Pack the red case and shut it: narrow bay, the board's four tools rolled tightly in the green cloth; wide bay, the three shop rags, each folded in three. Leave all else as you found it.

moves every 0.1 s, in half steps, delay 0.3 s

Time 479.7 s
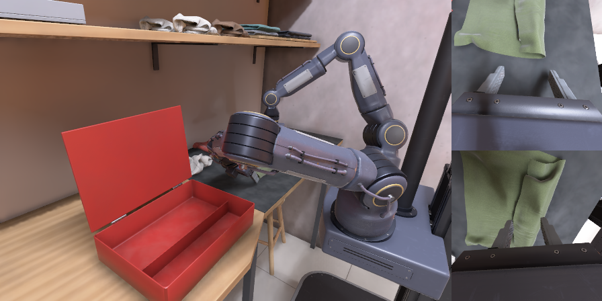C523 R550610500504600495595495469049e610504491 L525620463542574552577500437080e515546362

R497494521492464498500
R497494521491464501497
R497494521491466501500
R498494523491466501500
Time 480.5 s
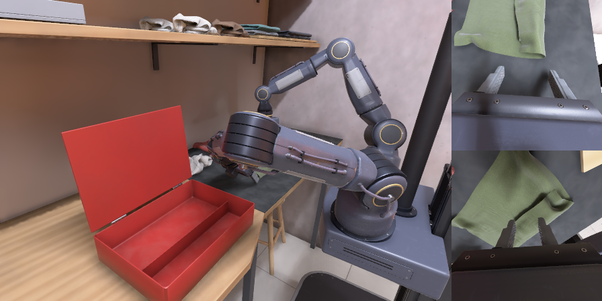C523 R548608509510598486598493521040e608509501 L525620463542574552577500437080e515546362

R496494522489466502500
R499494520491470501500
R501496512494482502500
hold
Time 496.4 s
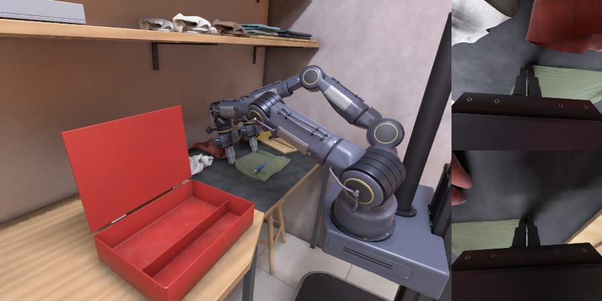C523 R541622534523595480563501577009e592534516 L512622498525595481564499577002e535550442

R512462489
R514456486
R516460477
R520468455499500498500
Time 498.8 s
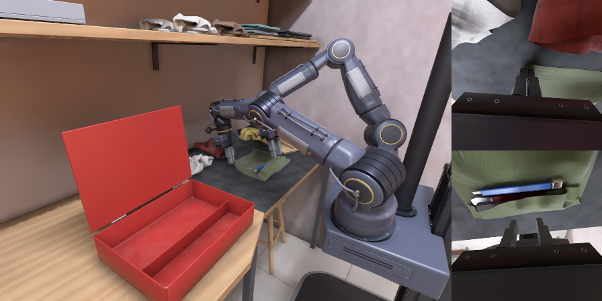C523 R557610491526594478565500576033e607509500 L512622498524595481563500577002e535550442

R497514499
R501510497
R502508499
hold
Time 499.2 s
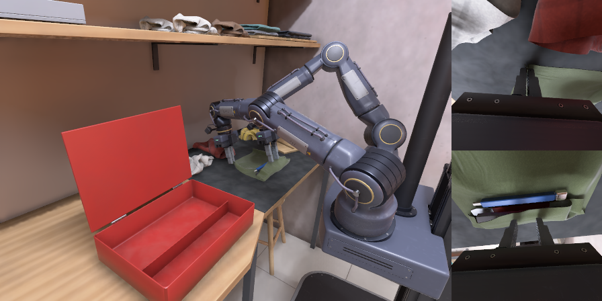C523 R555615492526594478565500576033e603512501 L512622498524595481563500577002e535550442

R502502499500500500497
hold
hold
R502502499500500500496
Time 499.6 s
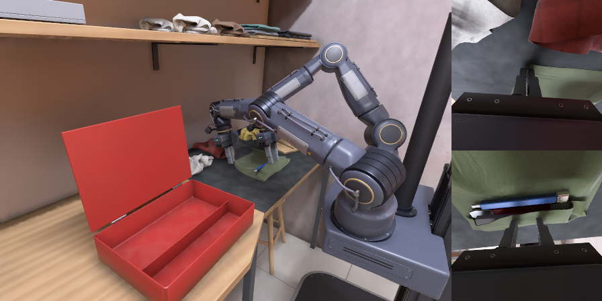C523 R555616492526594478565500576033e602513501 L512622498524595481563499577002e535550442

hold
hold
hold
R503500498500500500496
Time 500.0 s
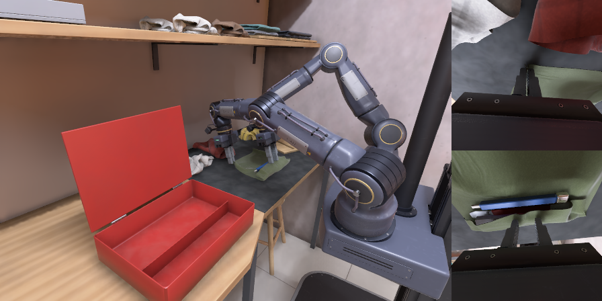C523 R555616492526594478565500576029e602513501 L512622498524595481563500577002e535550442

hold
R501500497
R501500497498500501496
hold
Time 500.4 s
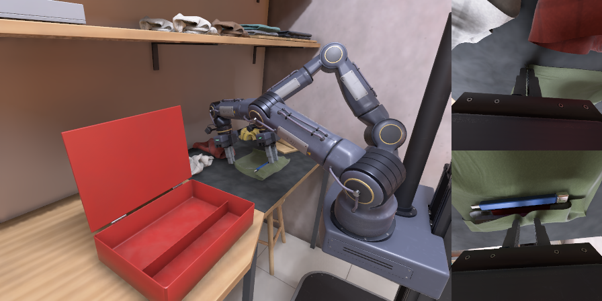C523 R555616492526594478565500576025e602513501 L512622498524595481563500577002e535550442

R502500499500500500497
hold
hold
R502500499501500502496
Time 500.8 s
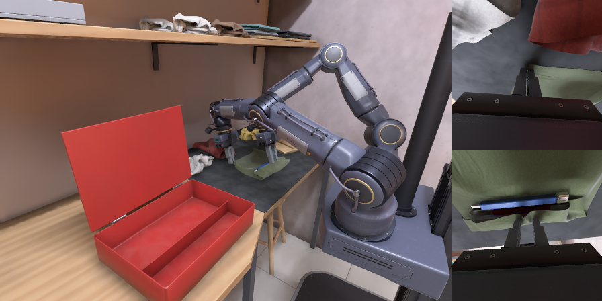C523 R555616492526594477565500576018e602513501 L512622498524595481563500577002e535550442

hold
hold
R501500497500500500496
hold
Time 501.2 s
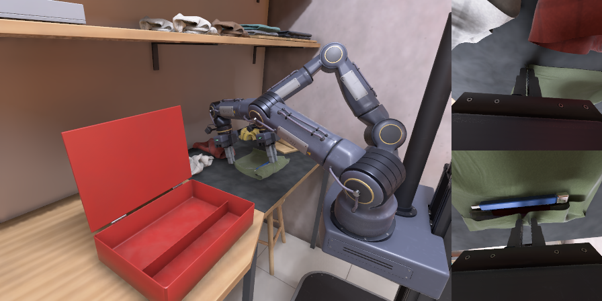C523 R555616492526594478565500576014e602513501 L512622498524595481563500577002e535550442

R501500497500500500497
hold
R503500498500500500497
hold
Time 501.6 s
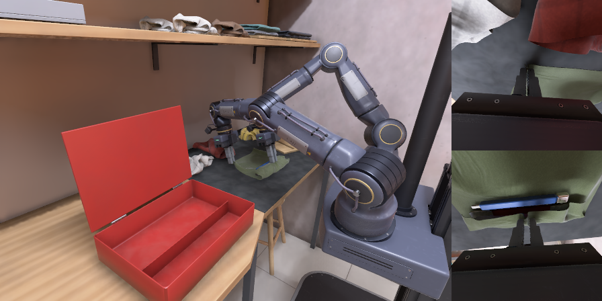C523 R555616492526594478565500576004e602513501 L512622498524595481563500577002e535550442

R502500499
hold
hold
R502500499500500500505
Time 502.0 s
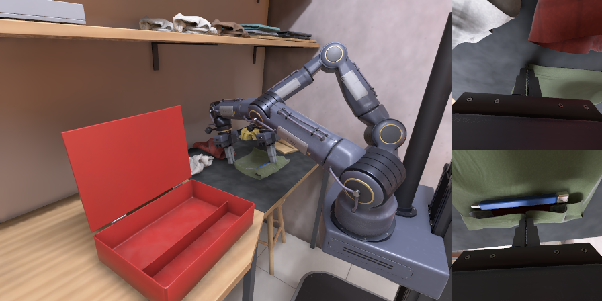C523 R555616492526594478565500576002e602513501 L512622498524595481563500577002e535550442

hold
hold
hold
hold
hold
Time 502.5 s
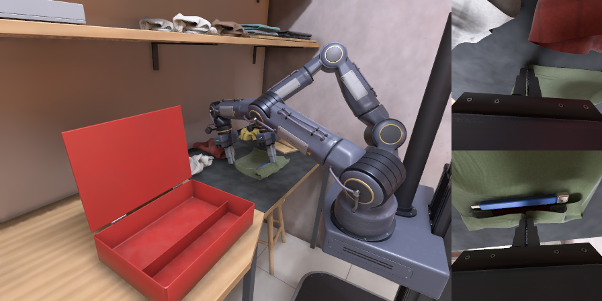C523 R555616492526594478565500576002e602513501 L512622498524595481563500577002e535550442

R500496500504500507500
R497492502508500512500
R493492504511500512500
R490496507509500511500
R490500507508500509500
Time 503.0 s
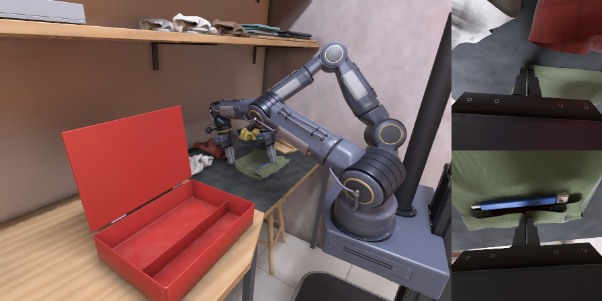C523 R555616492525595479565500576002e603512501 L512622498524595481563499577002e535550442

R490500507508500509500
R491500508508500509500
R490500507507500507500
R495500503504500507500
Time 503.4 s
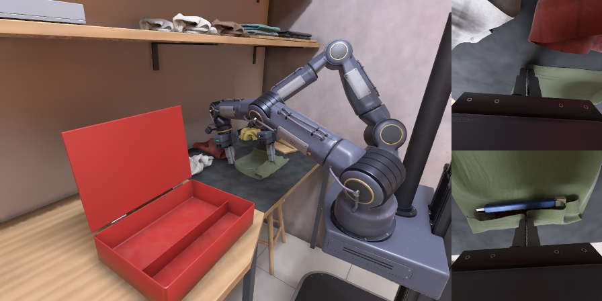C523 R553616493517597485565500576002e605510499 L512622498524595481563500577002e535550442

R498498501502500503500
R502498499
hold
hold
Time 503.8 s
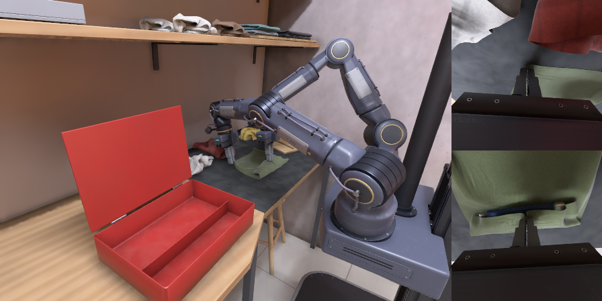C523 R551616495512599490565500576002e606509498 L512622498524595481563499577002e535550442

hold
R500498500
R497500502500500500518
hold
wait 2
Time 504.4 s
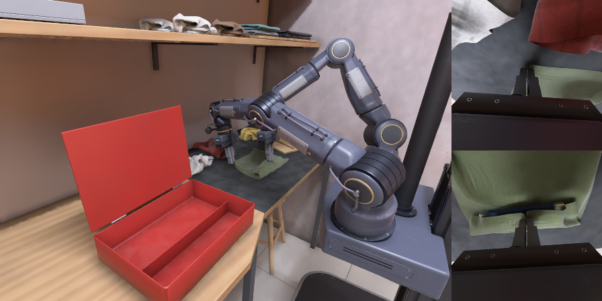C523 R551616495512599490565500576002e606509498 L512622498524595481563500577002e535550442

R502496499500500500507
R500484500
R498470501500500500507
R497462499
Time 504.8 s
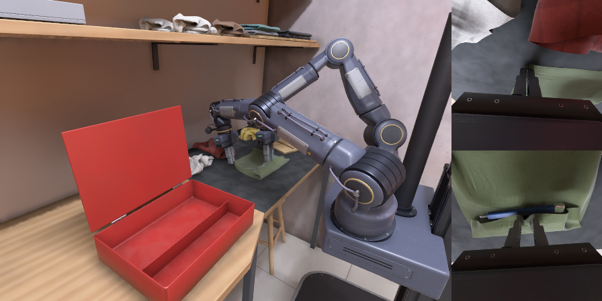C523 R551616495512599490565500576020e605509498 L512622498524595481563500577002e535550442

R499464498
R500478500
hold
hold
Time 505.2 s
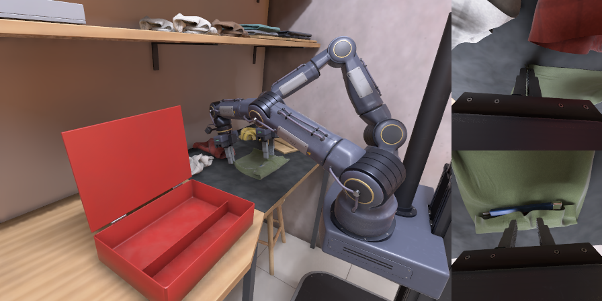C523 R550611496512599490565500576034e608508498 L512622498524595481563500577002e535550442

hold
R502500496503516501503
R502502496507530500505
R504502495507538500500
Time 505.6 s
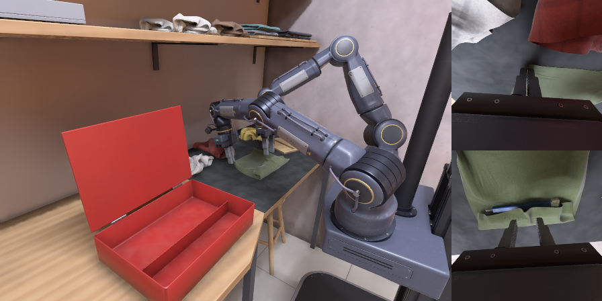C523 R550608496512599490565500576034e609507498 L512622498524595481563500577002e535550442

R504502495506538498508
R504502495504538499500
R504502495507538500500
R504502495507536500500
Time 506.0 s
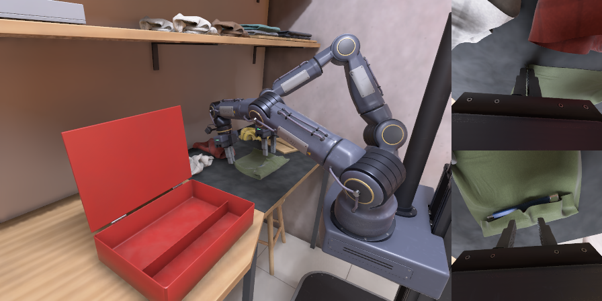C523 R551609495510599491579497561042e609506496 L512622498524595481563500577002e535550442

R504502495506536501505
R503504498506538501500
R502502496506538501503
R504502495506538501500
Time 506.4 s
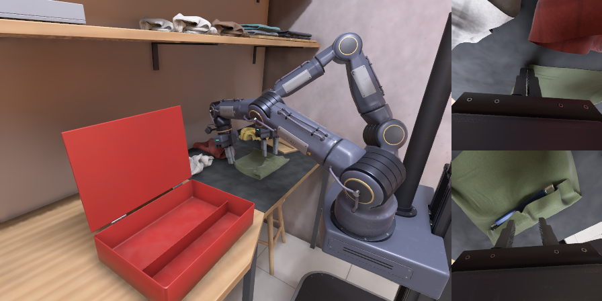C523 R551610494508599493593495537047e609505492 L512622498524595481563500577002e535550442

R504502495506536501500
R504502495506536501500
R504502495504536502505
R504502495504538502500
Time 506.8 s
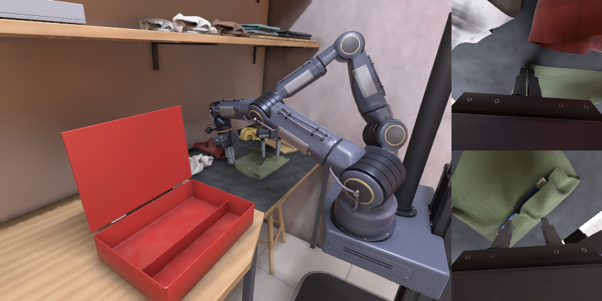C523 R551611494506600495599495510050e609504489 L512622498524595481563500577002e535550442

R502502496504538502503
R502504496504538502500
R504504495504538502500
R504502495504538502500
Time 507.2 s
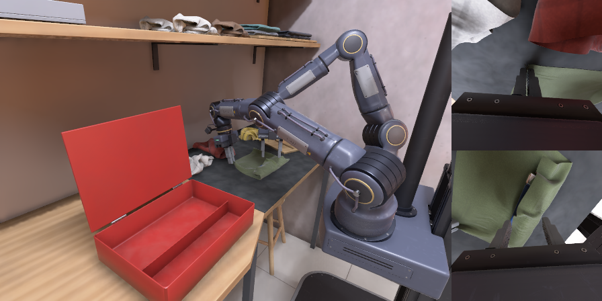C523 R552611493504600497598496482058e610503486 L512622498524595481563500577002e535550442

R504502495504536502505
R504504495503534501500
R502506496501532502500
R503508498501524502500
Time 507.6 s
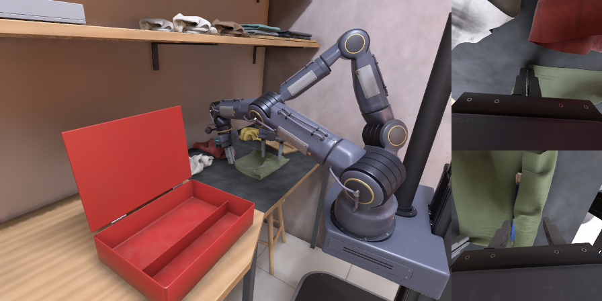C523 R552612492501600499590498456063e609502482 L512622498524595481563500577002e535550442

R503512498501516502500
R501516497501508502500
R502520499
R502520499
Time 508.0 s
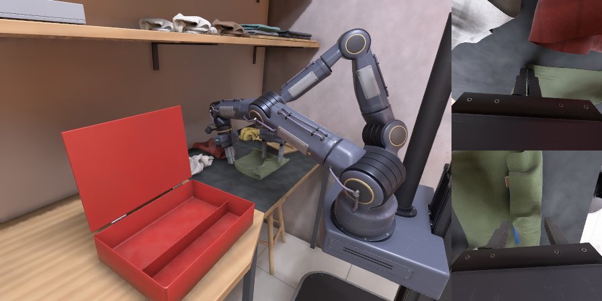C523 R553614492500600499579499439063e609502479 L512622498524595481563499577002e535550442

R502520499
R502518499
R502516499
R502514499
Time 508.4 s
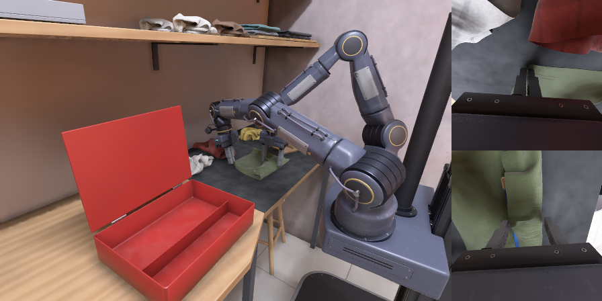C523 R553618492500600500577500437063e606503479 L512622498524595481563499577002e535550442

R503514498
R503512498
hold
hold
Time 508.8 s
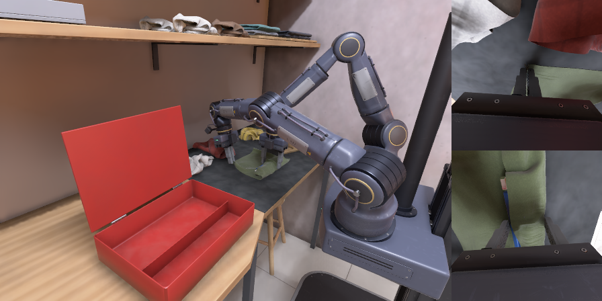C523 R553621492500600500578500437063e604504479 L512622498524595481563499577002e535550442

hold
R500504500501500502497
hold
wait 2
R498500501501502502497
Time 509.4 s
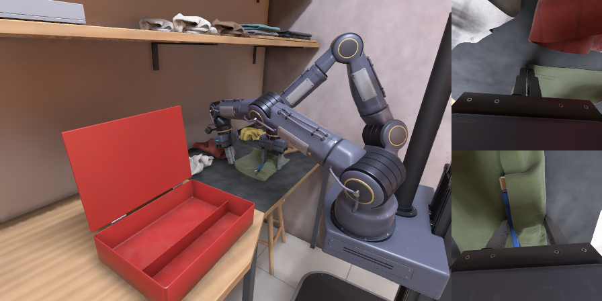C523 R553622492500600499578499437064e603505479 L512622498524595481563499577002e535550442

hold
R502502499501500502497
hold
R502502499503500501497
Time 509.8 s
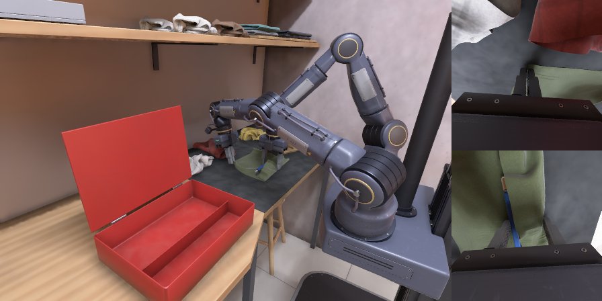C523 R553622492500600499578499437058e603505479 L512622498524595481563499577002e535550442

hold
hold
hold
hold
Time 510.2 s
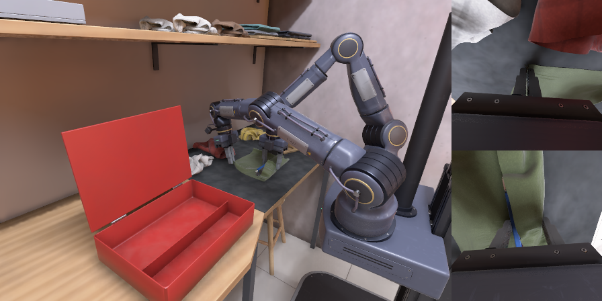C523 R553622492500600500577500437055e603505479 L512622498524595481563499577002e535550442

hold
hold
hold
hold
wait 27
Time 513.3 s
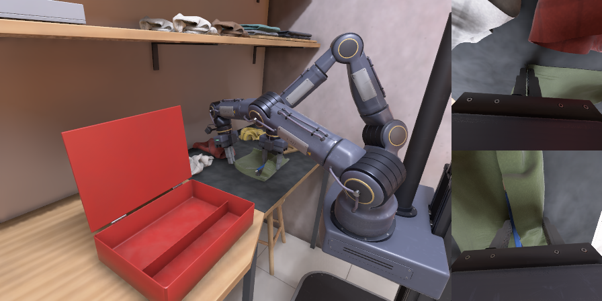C523 R553622492500600500577500437055e603505479 L512622498524595481563499577002e535550442

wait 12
R502502499500500500513
hold
hold
R502502499501500502500
hold
hold
R500492500
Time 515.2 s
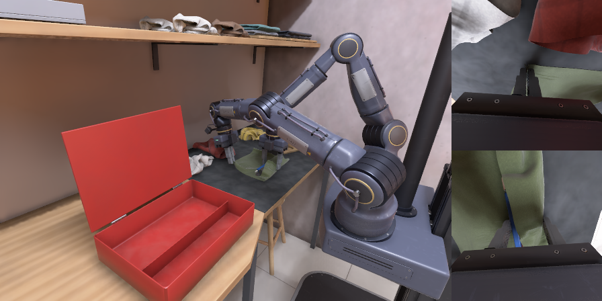C523 R553622492501600499577499437057e603505479 L512622498524595481563499577002e535550442

R500476500
R502462499e523488506
R502458499
R502462499500496500500
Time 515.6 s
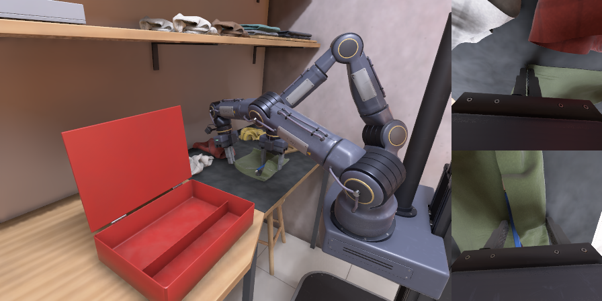C523 R553622492500600500577500437068e603505479 L512622498524595481563499577002e535550442

R502470499499488498500
R503478498498480497495
R504488499498472497500
R506492498496466498500
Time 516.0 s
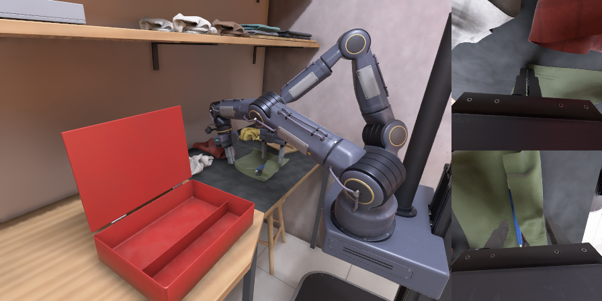C523 R553614492500600500579500438068e609502479 L512622498524595481563499577002e535550442

R506494498495462496500
R506494498495462496500
R505494497495464496496
R507494496493464497500
